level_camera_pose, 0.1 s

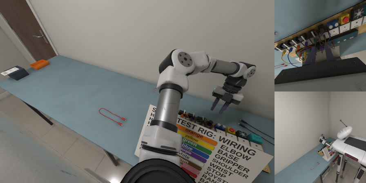R 433 483 341, -17 95 -28, 81 -3 -58, 29. Base. Camera 644, 0 71 71, 100 0 0
R608621335483595472581497442029 B500500500

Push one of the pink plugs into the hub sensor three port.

R601619343495599488563494422029
